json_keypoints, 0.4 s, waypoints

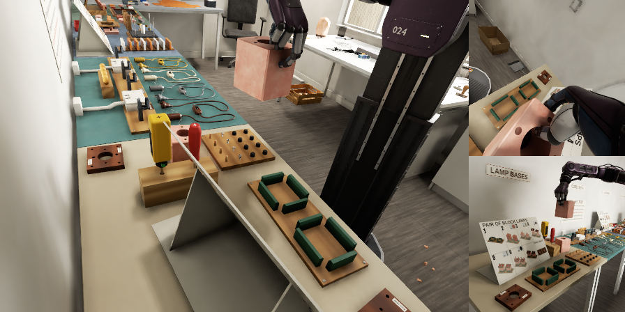R 555 -103 380, -4 -25 -97, 16 95 -26, 23, tips 13 22 104, 20 57 105, 7 58 105, -9 36 47, -18 35 43. Base. Camera 1009 210 519, -62 -54 -57, -70 70 10
{"arm": {"points": [559.9, -72.5, 495.5, 551.2, -123.4, 385.1, 557.9, -82.5, 374.0], "thumb": [13.2, 22.4, 104.2], "index": [19.8, 57.5, 105.4], "middle": [6.8, 58.2, 105.0], "ring": [-8.9, 36.0, 46.7], "little": [-18.5, 35.1, 42.8]}, "base": [0.0, 0.0, 0.000]}

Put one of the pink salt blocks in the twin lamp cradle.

{"arm": {"points": [561.8, -72.0, 491.0, 554.3, -116.2, 378.8, 558.6, -89.8, 371.5], "thumb": [16.9, 54.6, 89.0], "index": [17.9, 38.7, 99.1], "middle": [4.6, 41.4, 98.0], "ring": [-9.1, 36.2, 46.3], "little": [-17.9, 34.2, 43.9]}}
